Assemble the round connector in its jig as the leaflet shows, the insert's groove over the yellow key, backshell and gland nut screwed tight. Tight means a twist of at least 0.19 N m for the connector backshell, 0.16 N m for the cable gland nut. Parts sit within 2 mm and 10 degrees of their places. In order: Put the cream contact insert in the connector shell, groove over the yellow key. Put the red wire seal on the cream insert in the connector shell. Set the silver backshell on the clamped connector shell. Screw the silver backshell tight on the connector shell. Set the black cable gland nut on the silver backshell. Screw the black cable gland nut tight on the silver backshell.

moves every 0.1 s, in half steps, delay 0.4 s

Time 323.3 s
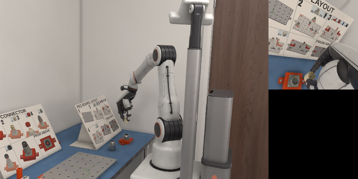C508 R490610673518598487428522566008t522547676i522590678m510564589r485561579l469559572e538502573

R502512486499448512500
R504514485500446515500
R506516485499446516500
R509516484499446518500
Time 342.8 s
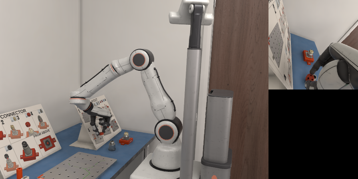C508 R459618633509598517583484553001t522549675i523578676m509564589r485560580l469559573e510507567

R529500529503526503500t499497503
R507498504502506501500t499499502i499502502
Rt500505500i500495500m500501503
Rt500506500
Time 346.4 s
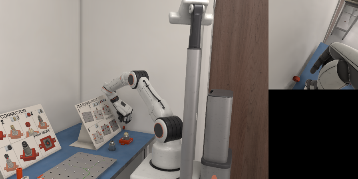C508 R485629724491591540595519476009t521545677i522588678m509562606r486558593l470555585e508537615

hold
hold
hold
R499496496
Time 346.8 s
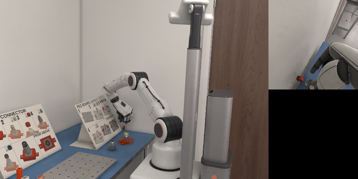C508 R485629726491591541595521476009t521545677i522588678m509562606r486558593l470555585e508539617

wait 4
R501500502
R503504505
R504506507
R504504507
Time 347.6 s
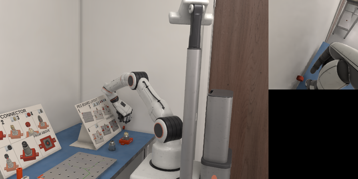C508 R484629726491590542595521476009t521545677i522588678m509562606r486558593l470555585e508539616

R505504505
R503504505500498500500
R502504507
R504504507500500500500
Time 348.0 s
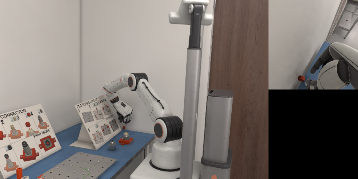C508 R485630728491591541595521476009t521545677i522588678m509562606r486558593l470555585e507540618

R505504505
R503504505
R501506504
R501506504
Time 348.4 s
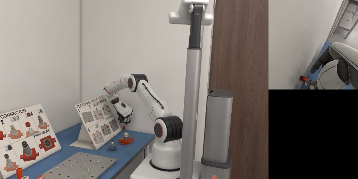C508 R485632730491591541595520477009t521545677i522588678m509562606r486558593l470555585e507543619

R501506504500498500500
R503506505
R501506504500500500500
R499506502
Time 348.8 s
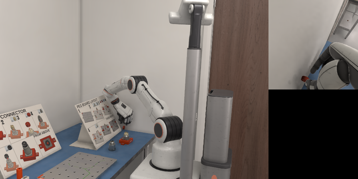C508 R485634731491591541595520477009t521545677i522588678m509562606r486558593l470555585e507545620

R499506502
R500508500
R499508502
R499508502
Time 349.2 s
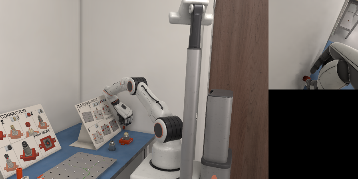C508 R485636733491591540595520477009t521545677i522588678m509562606r486558593l470555585e507548622

R500508500
R500508500500500500500
R500508500
R500508500
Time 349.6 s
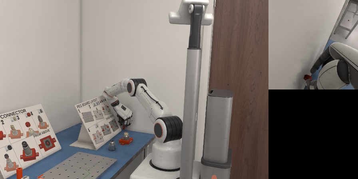C508 R485638734491591540595520477009t521545677i522588678m509562606r486558593l470555585e506550623

R500508500
R500506500
R501502498
hold
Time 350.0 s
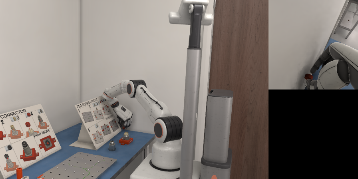C508 R485640734491591540595520477009t521545677i522588678m509562606r486558593l470555585e506551624

hold
Rt500503500i500498500
R502500499t500505500i501496500
Rt500505500
Rt500505500i500496500
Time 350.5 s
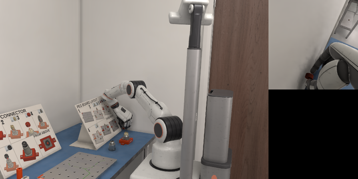C508 R485642735491591540595520477009t521545677i522588678m509562606r486558593l470555585e506552624

R501496496t500504500i500497500
Rt500504500i500496500
Rt500502499i500498499
Rt500508497i501492497m500500497r500500498l500500497
Rt501515495i502486495m500499495r500500496l501500496
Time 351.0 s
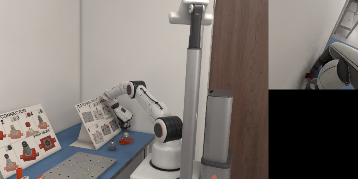C508 R485642735491591540595520477001t522551677i523584678m509562606r486558593l470555585e506552624

Rt501517495i502485495m500499495r500500496
R501494496i503485495m500500495r500500496l501501496
R504482493i503484495m500500495r500500496
R506466487500498500500m500500496r499501496l501501497
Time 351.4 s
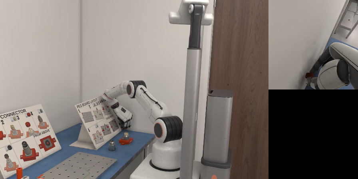C508 R485642735491591540595520477000t522553676i523582678m509562605r486558593l470556584e506552624

R509456482497496503500m500500496r499501496l500501497
R512460474496496507500i502484494m500500496r500501496l500501497
R515468461492490514500t502515494m500500496r500501496l500501497
R519476449488486521500m500500496r500501497l500501497
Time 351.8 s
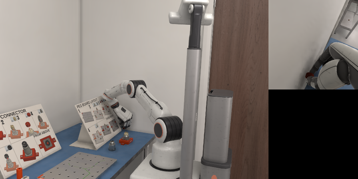C508 R485641734491591540595520477000t522554676i523582678m509562598r486557587l470556579e506551623

R521484448488486521500
R516492451488488520500m500501497r499502498l500501498
R513498454489488518500
R515498456491488518500
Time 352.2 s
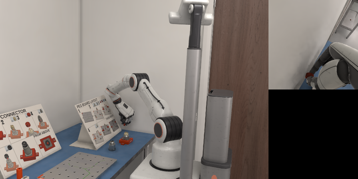C508 R487633728483591537595525481000t522554676i523581678m510562593r486558582l470558575e511539618

R519500455491488518500
R521502456489486518500
R521504456489486518500
R521506454488488520500
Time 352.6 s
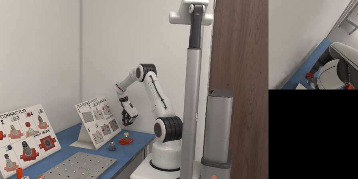C508 R490632716464590526591540489000t522554676i523581678m510563589r486560580l469559572e521524609

R524518451488486521500
R523528455488484521500
R518534468489486518500
R511532482493492510500
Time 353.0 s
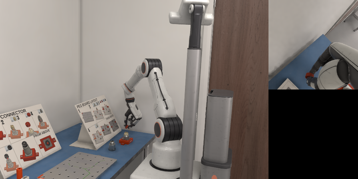C508 R493632706449585515585552494000t522554676i523581678m510563589r486560580l469559572e528517604

R504520493
R501504496499500502500
hold
hold
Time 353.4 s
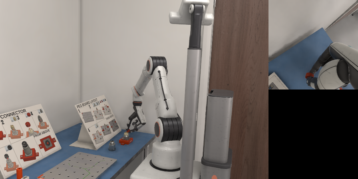C508 R496638698438578504578563498000t522554676i523581678m510563589r486560580l469559572e532516604

hold
R501500498
R501502498
R501502498
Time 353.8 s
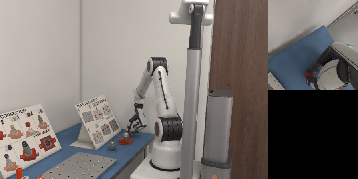C508 R497640697436576502576564498000t522554676i523581678m510563589r486560580l469559572e533517605

R501502498
R501502498
R499502498
R499502498
R501504498
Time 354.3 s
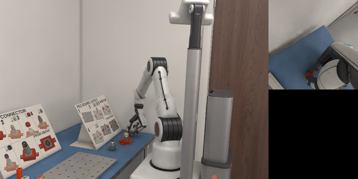C508 R497641697436577502577564498000t522554676i523581678m510563589r486560580l469559572e533517605

hold
R501498498
hold
hold
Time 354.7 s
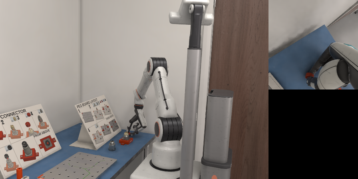C508 R497642697436577502577564498000t522554676i523581678m510563589r486560580l469559572e532518605

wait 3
Rt502514496i502488496m500501500
Rt501506498i501495498m500501500
R501494498t500499500i500501500m500499500
R501492498t500499500m500499500
R502492499t500498500i500501500
R502494499t500498500i500502500
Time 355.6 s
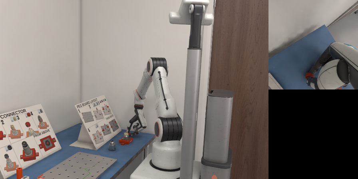C508 R497642697436577502577564498000t522553676i523581677m510564589r486560580l469559572e532518606

R505494497t500495500i499504500m500500501r500500501l500500501
R505494497t500489500i499511500m500497505r500497504l500499502
R507494498t500485500i499516500m499499510r500497509l501497507
R507494498t500486500i499513500m499499507r500499506l501498504
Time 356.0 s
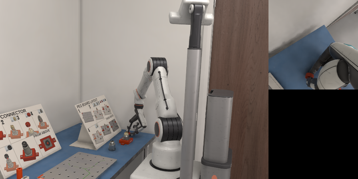C508 R497641697436577502577564498001t522551676i523583678m510563589r486560580l469559572e533517605

R505494497499500496500i499510501r500500504l501498507
R503494497501500490500i499508501m500500503r500500503l501499506
R499494498501500484500i499507501m500500503
R494494498498500477500i499507501m500500503r500500503
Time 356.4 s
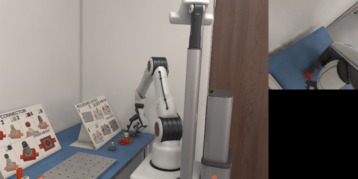C508 R498640697436577502577564498016t522540676i522593677m510561595r486557584l469558575e533517605

R488492499499500468500m500500503r500500503l501500501
R486492498498500464500m500500503r500500503
R484490499498500462500i500498500m500501503
R484492499500500463500i501496499
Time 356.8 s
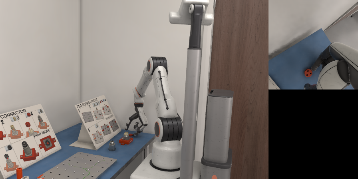C508 R499639697441581502581559498028t521532676i521601678m509561600r486557590l469555583e532517604

R484492499500500463500
R485492500498500464500i500498500
R484494499498500462500
R484498499500500465500
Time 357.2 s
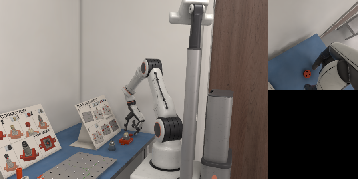C508 R498638697464593501593536497031t522531676i521605679m509561604r486557593l470555584e524520606

R488502497500500477500
R497502497
hold
hold
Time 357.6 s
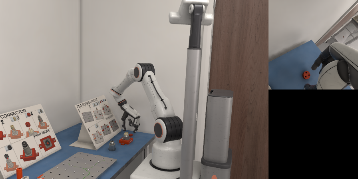C508 R496636697494600500600506498030t522531676i522602678m509562605r486557593l470555584e511530611

hold
hold
hold
R502498499
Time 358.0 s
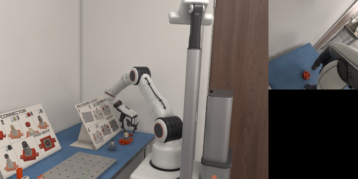C508 R496637697501600500600499498030t522531676i521602678m509562605r486557593l470555584e510531611

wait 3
R510512501501494496500t500504501i500494500
R517526505500490494500
R515530504499490496500t500504500i500494500
R510522503t500506500i500494500
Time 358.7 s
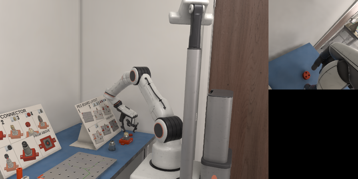C508 R496637697501600500600499498030t522531676i521602678m509562605r486557593l470555584e510531611

R506508500i500494500
Rt500505500i500494500
Rt500506500i500494500
Rt500506500i500493500
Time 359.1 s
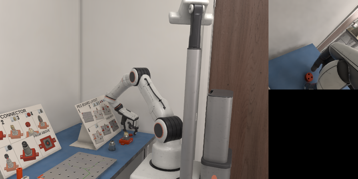C508 R499643699504600500600496504021t522537677i522595678m509562605r486557593l470555584e510533613

Rt500506500i501493500
Rt500504499i500496499
R501502498t500509497i501492497m500500498r500500498l500500498
Rt501513496i502488496m500499495r500500496l501500496
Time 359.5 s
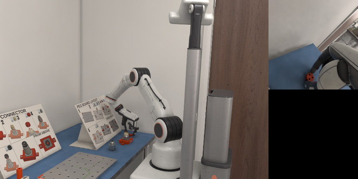C508 R499643699503600500600497504013t521541677i522589679m509562605r486557593l470555584e510533613

Rt501514496i502487496m500500495r500500496
Rt501514496i502486496m500500495r500500496l501501496
Rm500500496r500500496l501501496
Rm500500496r500501496
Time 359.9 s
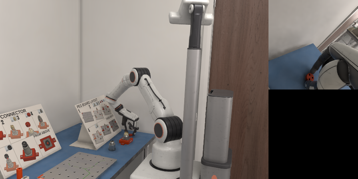C508 R499643699503600500600497504011t521542677i522587679m509562604r486557592l470556583e510533613

R501496496500498500500m500500496r500501496l500501497
R501478496500492500500m500500496r500501496l500501497
R500456494500484500500m500500496r500501496l500501497
R495438474500472500500m500500496l500501497
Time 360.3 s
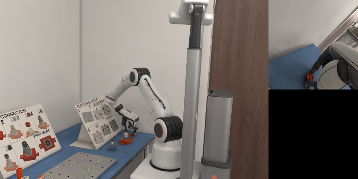C508 R499643699503600500600497504010t521543677i522586678m509562598r486557586l470556578e510533613

R490432449501460498500m500501496r499502498
R485432429502452499500
R482432418500446500500
R482436416498448499500r500502499l500501499
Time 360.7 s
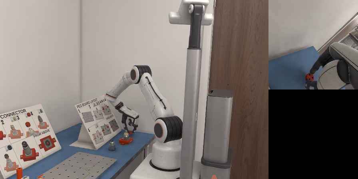C508 R499637698503600500599497513010t521543676i522586678m509563593r486558582l470558574e511529610

R481438420498450499500
R483452427500458500500
R485466435500464500500
R491494460498476499500
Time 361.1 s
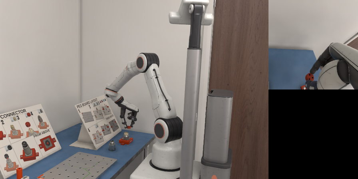C508 R495623682503600502587496550011t521543676i522586678m510564589r486560580l469559573e518512590

R498520485498486501500
R501524498498494501500
hold
hold
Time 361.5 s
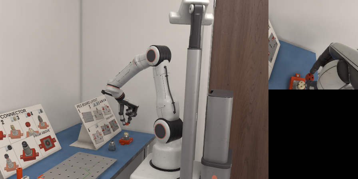C508 R492614668503600504567495574011t521543676i522586678m510564589r486561579l469559572e530502570

hold
hold
hold
R502500501
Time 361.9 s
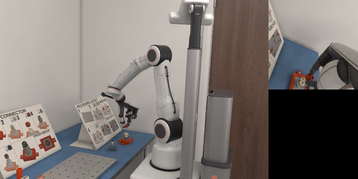C508 R492617667502600503564496577011t521543676i522586678m510564589r486561580l469559572e531502569

R501500502
hold
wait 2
R501516498500496500500
R501532498
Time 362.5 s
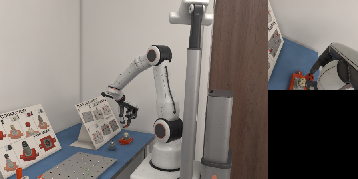C508 R492617667502600503564496577011t521543676i522586678m510564589r486561580l469559572e530502569

R501534498500496500500
R501524498
R501512498
hold
hold
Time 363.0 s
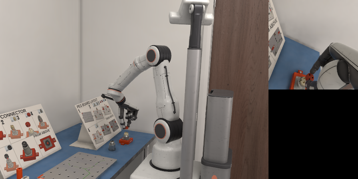C508 R491622667502600503563496578011t521543676i522586678m510564589r486561580l469559572e529503571

Rt502514497
hold
R502502499
R504504499
